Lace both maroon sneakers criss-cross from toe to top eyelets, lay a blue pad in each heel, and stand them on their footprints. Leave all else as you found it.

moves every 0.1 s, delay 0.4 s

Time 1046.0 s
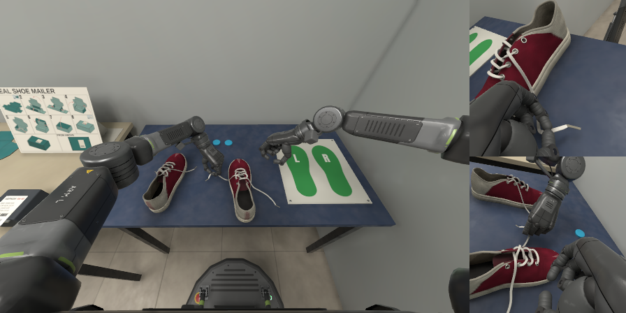C549 R534609337483596476418500557006t518532607i518562608m507543574r490540566l479539559e619545286 L476645347488598482409496541000t518462606i520449608m507456566r490459559l478459553e426577305 E500546

L501492496503480503500e481486495
R499499499 L501492497504480503500
L502493496504480504500r500500501l500500501
L502493496504480504500
L502493496503480504500
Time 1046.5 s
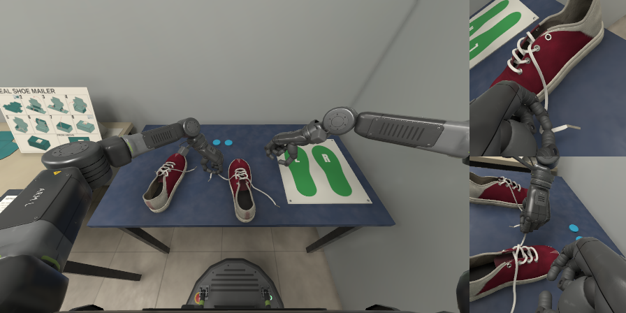C549 R536607335480595476422500563006t518532607i518562608m507543574r490540566l479539559e623544283 L477642346486598484401487508000t518462606i520449608m507456568r490458560l479459554e413572301 E500546

L501493497503480504500
L502492497504480504500
L501492497504480504500
L502492497504480504500e499483501
L502493497504480504500
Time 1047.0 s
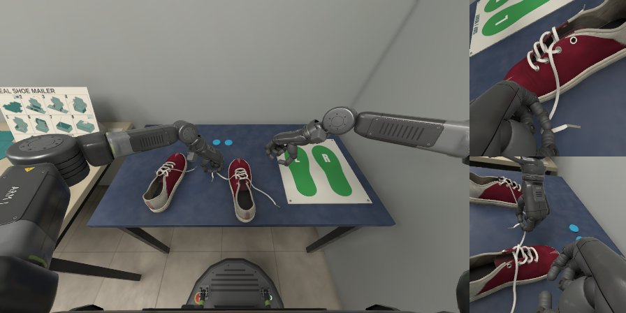C549 R536607335480595476422500563006t518532607i518562608m507543574r490540566l479539559e622544283 L478639345485598485406481473000t518462606i520449608m507456568r490458561l479459555e406565299 E500546

L502493496503480505500
L501493496503480505500
L502492497504480504500
L502493497504480504500
L502492497504480504500
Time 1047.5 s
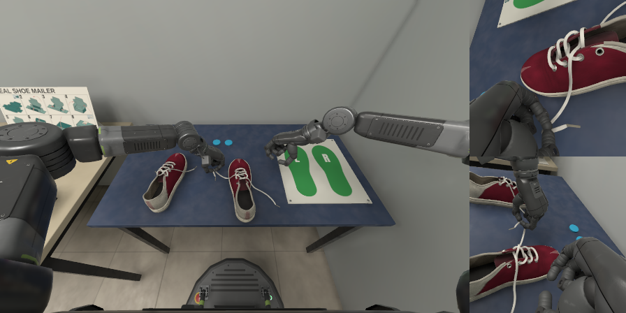C549 R536607335480595476422500563006t518532607i518562608m507543574r490540566l479539559e622544283 L479635344482597486422478441000t518462606i520449608m507456568r490458561l479459555e404558299 E500546

L502493496504480504500
L501493497504480504500e514494507
L502493496503480504500
L502492497503479504500
L502492497504480504500
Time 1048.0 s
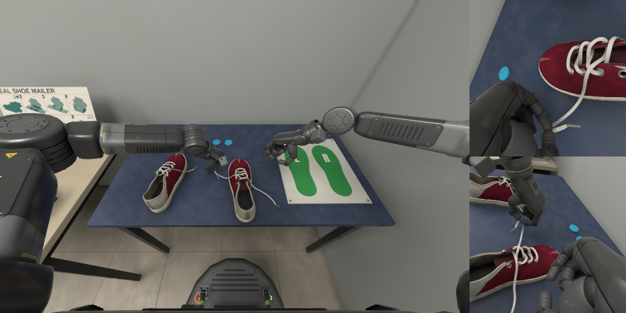C549 R536607335480595476422500563006t518532607i518562608m507543574r490540566l479539559e622544283 L480632343480597485448477418000t518462606i520449608m507456568r490458561l479459555e407555301 E500546

L501493497504480505500
L501493496504480505500
L501493496504480504500
L501493496503481504500e521496507
Re499496501 L502493496503481505500
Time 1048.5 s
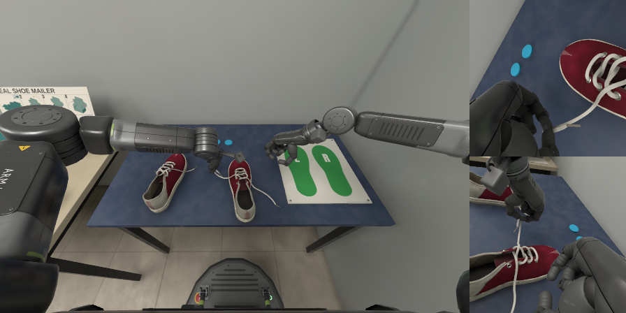C549 R536607335480595476422500563006t518532607i518562608m507543574r490540566l479539559e622543283 L481629341479596484482480404000t518462606i520449608m507456568r490458561l479459555e413552304 E500546

L502493497504480505500
L502493496504480504500
L502494495503480504500
L502493494503480504500
L504494493504481505500
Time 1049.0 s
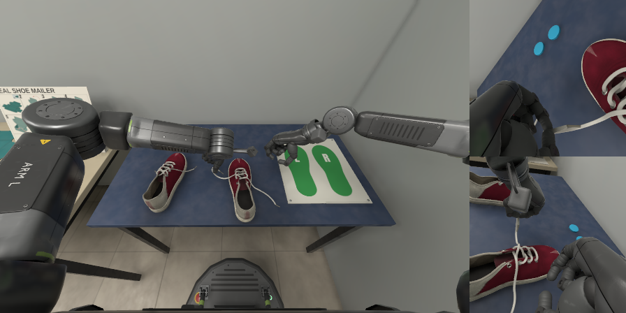C549 R536607335480595476422500563006t518532607i518562608m507543574r490540566l479539559e622543283 L482625340477596482517486402000t518462606i520449608m507456568r490458561l479459555e423551308 E500546

L506495490504481505500e525501504
L511497483503482504500e528494503
L515499477503485503500e531487502
L517501473502491502500e530488501
L515504474e522494500
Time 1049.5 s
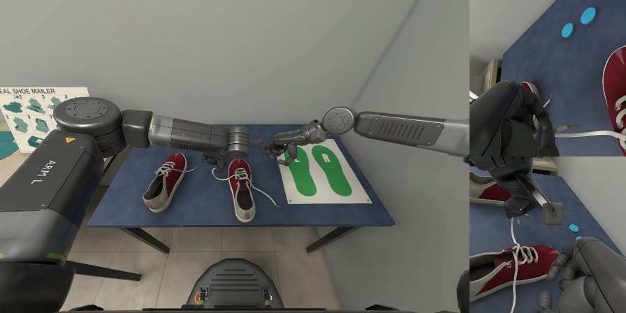C549 R536607335480595476422500563006t518532607i518562608m507543574r490540566l479539559e622543283 L483623338476595480550494414000t518462606i520449608m507456568r490458561l479459555e433552310 E500546

L509503483
L503501493
hold
hold
hold
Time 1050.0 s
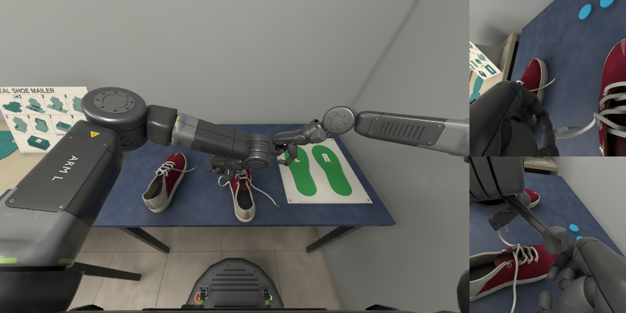C549 R536607335480595476422500563006t518532607i518562608m507543574r490540566l479539559e622542283 L490623327476595479567501426000t518462606i520449608m507456568r490458561l479459555e446548311 E500546

R497501503500497500500
R493503507500492499500
R489505512500488499500
R486506514501485500500
R485507515501484500500
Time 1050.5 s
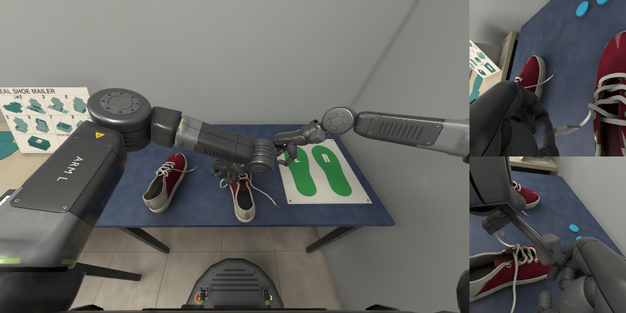C549 R536607335480595476422500563006t518532607i518562608m507543574r490540566l479539559e622543283 L491624326476595479567500426000t518462606i520449608m507456568r490458561l479459555e447548311 E500546

R485507515500483500500
R486506514500484500500
R488505513500486500500
R490504510500490500500
R493502506500493500500
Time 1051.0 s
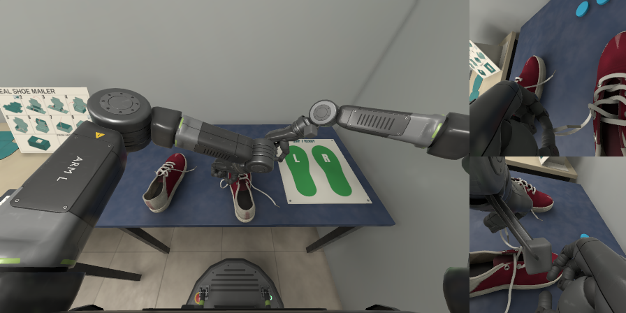C549 R531610341486595473411500546006t518532607i518562608m507543574r490540566l479539559e614548292 L491624326476595479567500426000t518462606i520449608m507456568r490458561l479459555e447549311 E500546

R496501502
hold
hold
hold
L500499499501504499500
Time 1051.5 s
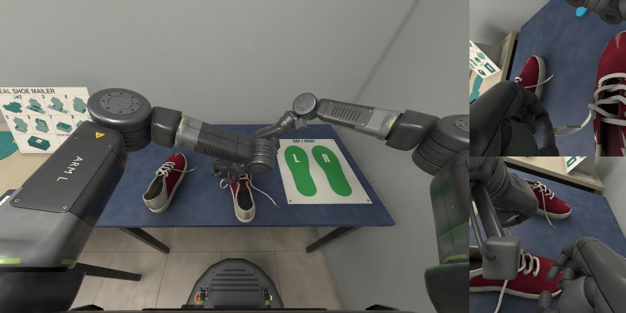C549 R526613347492595470403500526006t518532607i518562608m507543574r490540566l479539559e604553300 L492624326476595479567500426000t518462606i520449608m507456568r490458561l479459555e447548311 E500546

L500499500501509497500
R499498499 L500498500502513496500
L499498500503515495500
L499498499503517495500
L500499499503516495500
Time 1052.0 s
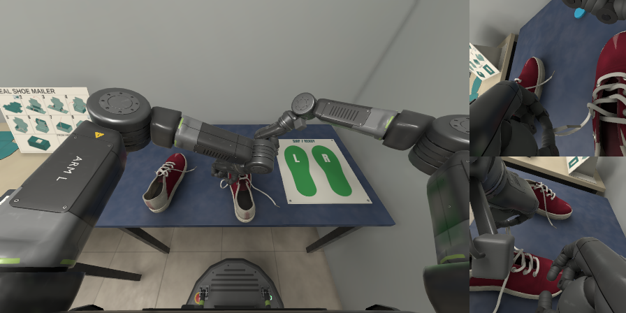C549 R526613347492595470403500525006t518532607i518562608m507543574r490540566l479539559e603553301 L492624326476595480564500423000t518462606i520449608m507456568r490458561l479459555e447548311 E500546

L500499499502513496500
L500499500501508497500
L500498500501504498500
hold
L499499499
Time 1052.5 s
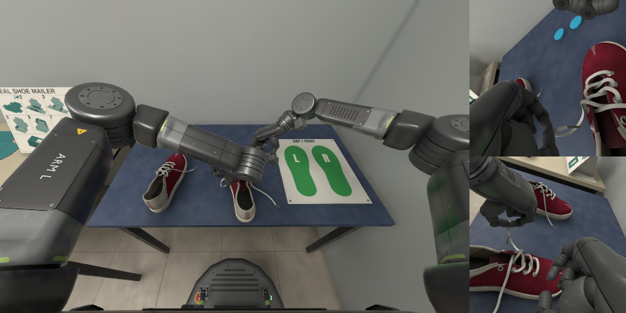C549 R526613347492595470403500525006t518532607i518562608m507543574r490540566l479539559e603553301 L492624327480597490542500409000t518462606i520449608m507456568r490458561l479459555e441546311 E500546

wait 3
L501499499499501503500
L503500500498502505500
L505500500498502505500
L504500500499502504500
L502500500499501503500
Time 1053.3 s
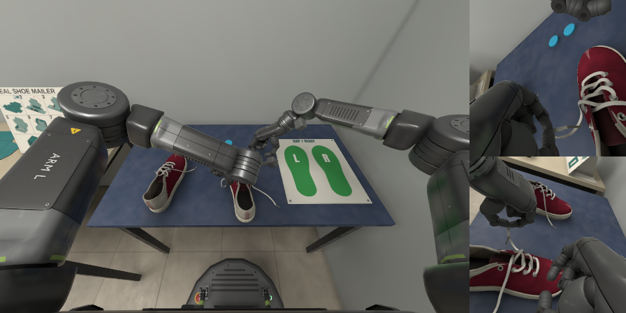C549 R526613347492595470403500525006t518532607i518562608m507543574r490540566l479539559e603553301 L493623327481598492537500407000t518462606i520449608m507456568r490458561l479459555e438545310 E500546

hold
L499499499500500500500
hold
hold
L501500498
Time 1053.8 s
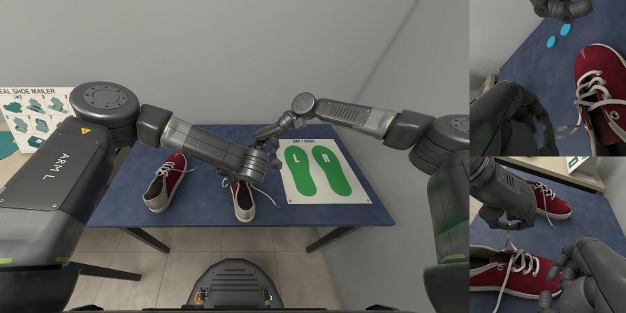C549 R526613347492595470403500525006t518532607i518562608m507543574r490540566l479539559e603553301 L494624327474596490535500406000t518462606i520449608m507456568r490458561l479459555e443545311 E500546

L503501498
L504502498
L504502498
hold
hold
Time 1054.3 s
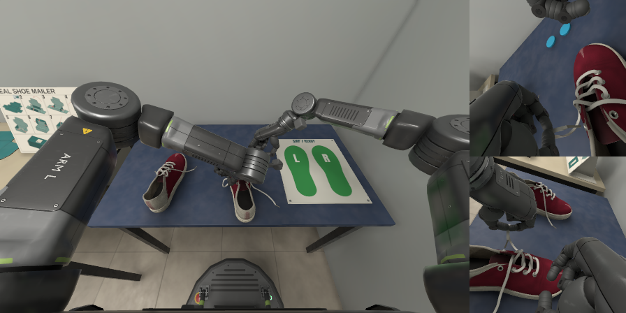C549 R526613347492595470403500525006t518532607i518562608m507543574r490540566l479539559e603553301 L495624327474596490534500406000t518462606i520449608m507456568r490458561l479459555e443545311 E500546

L499500499
hold
hold
hold
L500500498500496497500e499500500
L500502497499492493500
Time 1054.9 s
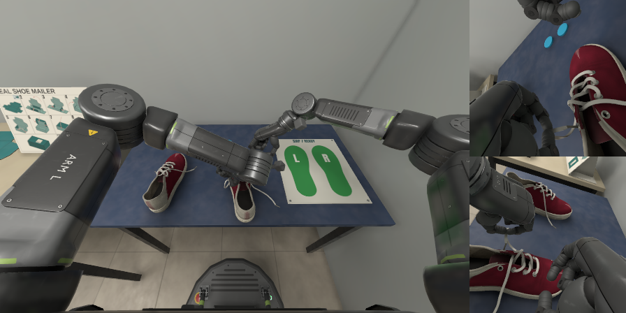C549 R526613347492595470403500525006t518532607i518562608m507543574r490540566l479539559e603553301 L496625327474596490535500406000t518462606i520449608m507456568r490458561l479459555e445547311 E500546

L501504498499492491500
L501505498499496489500
L500504499500501487500
L498504500500504484500
L497504500500506482500
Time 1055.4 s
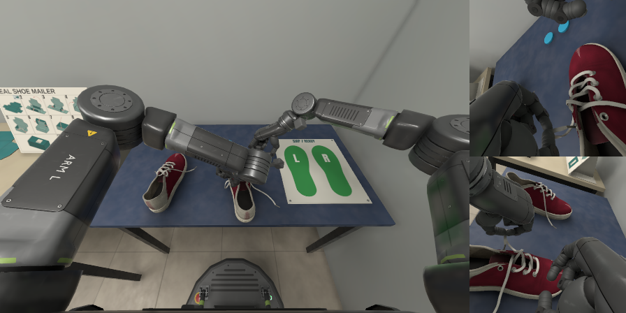C549 R526613347492595470403500525006t518532607i518562608m507543574r490540566l479539559e603553301 L497626326480597488541497409000t518462606i520449608m507456568r490458561l479459555e444547311 E500546

L497504501500507481500e461506493
Re499498501 L498503501500509482500
L498504501500510483500
L499504501500511484500
L499504502501512486500
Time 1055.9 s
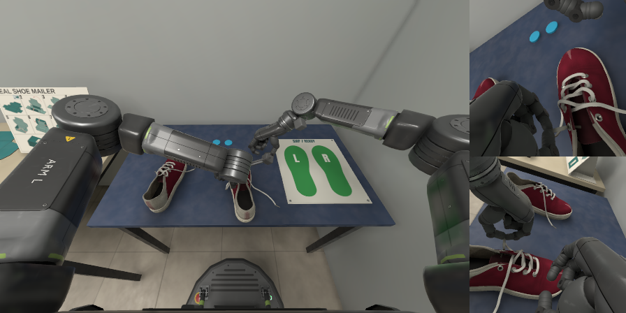C549 R526613347492595470403500525006t518532607i518562608m507543574r490540566l479539559e603553301 L498629326505599488535487407000t518462606i520449608m507456568r490458561l479459555e431551310 E500546

L502502502502511494500
L505501500504509504500
L507500499509507509500
L506499499513506511500
L505499498515506510500e523495508
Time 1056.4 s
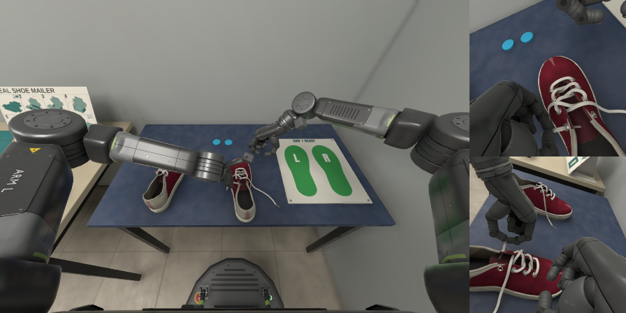C549 R526613347493595470403500525006t518532607i518562608m507543574r490540566l479539559e603552301 L498631327528595486513481403000t518462606i520449608m507456568r490458561l479459555e414555304 E500546

L505498498516506509500
L503499498513505507500
L502499499509503505500
L501499499505501503500
hold
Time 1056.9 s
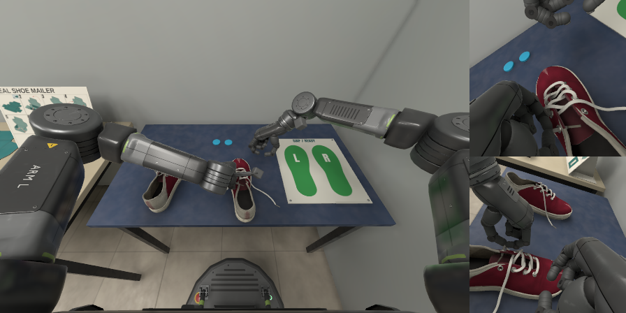C549 R526613347493595470403500525006t518532607i518562608m507543574r490540566l479539559e603552301 L501631328512599501502500400000t518462606i520449608m507456568r490458561l479459555e421554307 E500546

hold
hold
Lt500498499i500502498m500500501r500501500
Lt500501499i499497499m500500503r500501502l500500501
Lt500505500i499491500m500500506r500502503l500500502
